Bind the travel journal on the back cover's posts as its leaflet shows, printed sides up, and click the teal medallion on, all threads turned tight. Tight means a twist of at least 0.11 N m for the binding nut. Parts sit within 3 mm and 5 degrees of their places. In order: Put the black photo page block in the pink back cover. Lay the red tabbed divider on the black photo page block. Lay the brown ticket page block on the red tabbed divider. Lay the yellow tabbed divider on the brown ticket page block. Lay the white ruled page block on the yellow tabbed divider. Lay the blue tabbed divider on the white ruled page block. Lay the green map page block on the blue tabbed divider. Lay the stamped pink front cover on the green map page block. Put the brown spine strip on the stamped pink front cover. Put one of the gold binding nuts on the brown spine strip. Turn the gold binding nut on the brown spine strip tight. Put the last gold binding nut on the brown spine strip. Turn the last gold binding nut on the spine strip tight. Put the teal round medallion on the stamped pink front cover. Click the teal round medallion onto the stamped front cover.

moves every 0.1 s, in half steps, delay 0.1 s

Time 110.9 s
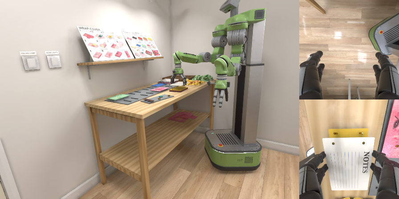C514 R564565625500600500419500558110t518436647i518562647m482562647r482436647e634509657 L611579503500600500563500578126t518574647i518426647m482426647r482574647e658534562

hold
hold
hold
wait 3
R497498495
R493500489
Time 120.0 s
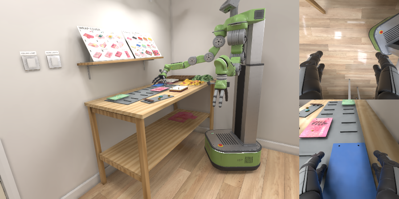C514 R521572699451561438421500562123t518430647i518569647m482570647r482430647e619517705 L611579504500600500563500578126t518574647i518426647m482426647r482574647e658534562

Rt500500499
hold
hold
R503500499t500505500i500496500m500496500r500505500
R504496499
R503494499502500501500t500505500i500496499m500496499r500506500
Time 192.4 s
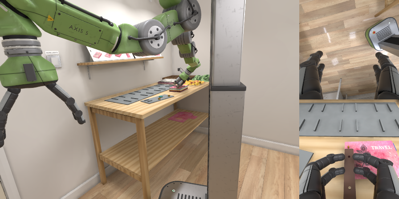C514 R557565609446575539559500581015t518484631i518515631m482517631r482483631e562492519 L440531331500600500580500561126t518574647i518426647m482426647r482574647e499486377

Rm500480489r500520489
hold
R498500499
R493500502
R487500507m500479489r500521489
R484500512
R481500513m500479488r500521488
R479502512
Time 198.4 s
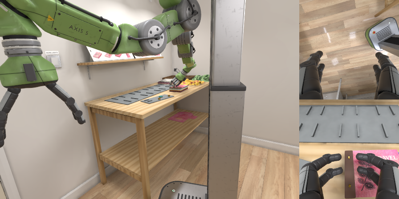C514 R550565614446575539559500581031t518476631i518523631m482527632r482477631e559492521 L440531331500600500580500561126t518574647i518426647m482426647r482574647e499486377

R479488428500486500500
R463496411499482502500
R454498408499480502500
R452500407499478502500
R452500407499478502500
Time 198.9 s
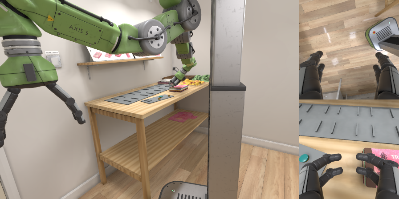C514 R544562596442575533549499587031t518476631i518523631m482524631r482477631e554494506 L440531331500600500580500561126t518574647i518426647m482426647r482574647e499486377

R451500409499478502500
R449502409499478502500
R449502409499478502500
R449500409499478502500
R452500407499478502500
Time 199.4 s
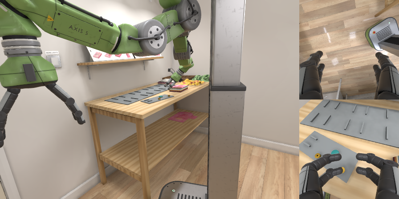C514 R530562571437575522532499595031t518476631i518523631m482524631r482477631e547494488 L440532331500600500580500561126t518574647i518426647m482426647r482574647e499486377

R450504411499478502500
R449514427499480502500
R453524450499486502500
R461532471
R468532488
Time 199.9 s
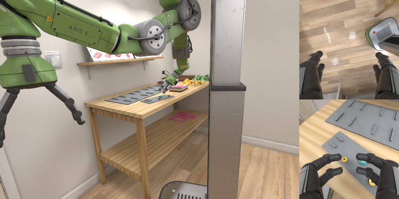C514 R517565551434575511516499599031t518476631i518523631m482524631r482477631e543492473 L439532330500600500580500561126t518574647i518426647m482426647r482574647e499486377

R478524497
R489514501
R497506503500500500500
hold
hold
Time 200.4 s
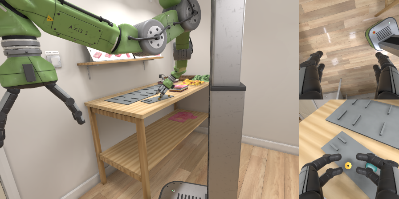C514 R512570549434574510515500599031t518476631i518523631m482524631r482477631e544494473 L440532331500600500580500561126t518574647i518426647m482426647r482574647e499486377

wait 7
R502500501
hold
hold
R498502499
R496506501
R492510500
R490512499
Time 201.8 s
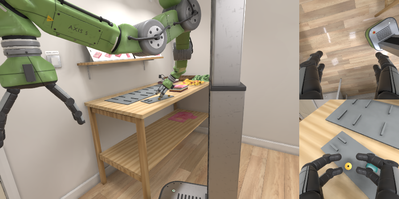C514 R511571549434574510515500599031t518476631i518523631m482524631r482477631e544494473 L440532331500600500580500561126t518574647i518426647m482426647r482574647e499486377

R492514500
R494514500
R496514499
R500512500
R501510503
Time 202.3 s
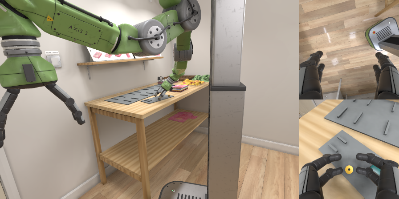C514 R509575549434574510515500599031t518476631i518523631m482524631r482477631e544496473 L439532331500600500580500561126t518574647i518426647m482426647r482574647e499486377

R501506503
R503506499
hold
hold
Rt500505500i500495500m500495501r500505501
R501504498
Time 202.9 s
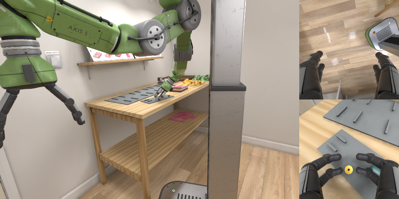C514 R509575549434574511515499599031t518476631i518523631m482523630r482476630e544496474 L439532330500600500580500561126t518574647i518426647m482426647r482574647e499486377

Ri500495500
Rt500503500i500495500m500495500r500505500
Ri500496500m500495500r500505500
Rt500503500r500505500
Rt500503499
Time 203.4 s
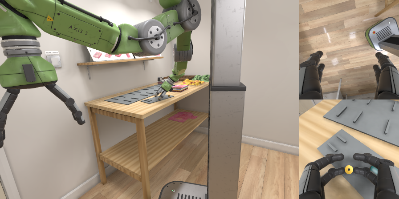C514 R509575549434574511515499599018t518482631i518516631m482517630r482483630e545496474 L440532331500600500580500561126t518574647i518426647m482426647r482574647e499486377

Rt500500499i500497499m500498499r500502499
Rt500501498i500494497m500494497r500505497
hold
Rt500503499i500495498m500493498r500507498
Rm500493498
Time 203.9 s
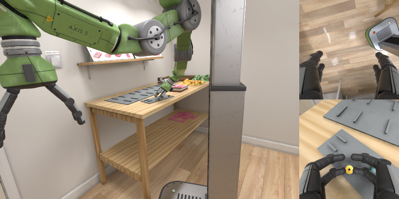C514 R509576549434574510515499599010t518484629i518511629m482516630r482484629e545496474 L440532331500600500580500561126t518574647i518426647m482426647r482574647e499486377

hold
R502502501
R502498501t500499502i500506503m500499501r500501501
R503494499
R503488499m500498500r500502500
R504478501
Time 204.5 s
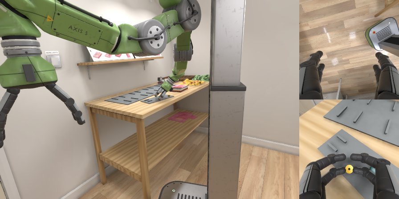C514 R509575549434574510515500599010t518486630i518512630m482516632r482484631e544496473 L439532331500600500580500561126t518574647i518426647m482426647r482574647e499486377

R508470502m500497499r500503499
R518454503
R529440513r500504499
R540456538500508500500m500496498
R551480564500518500500r500504498
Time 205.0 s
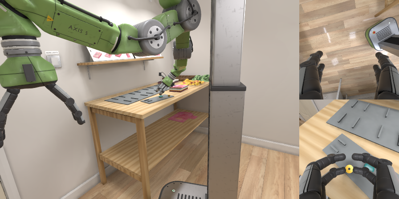C514 R513565550434574511515499599012t518486631i518514631m482516632r482484632e544492472 L439532331500600500580500561126t518574647i518426647m482426647r482574647e499486377

R556494581498520499500
R557498585498520499500
R558498588500522500500m500495498r500504498
R559498586500522500500m500495497
R559498586501522498500
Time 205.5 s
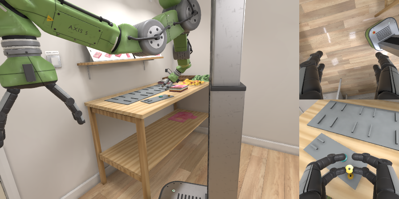C514 R527562571436574521532500595012t518486631i518514631m482516631r482485631e547494487 L440532331500600500580500561126t518574647i518426647m482426647r482574647e499486376

R558498583501522498500m500495497r500505497
R558498583501522498500m500495497
R558498583501520498500
R557498585501522498500m500494498
R553498584501522498500
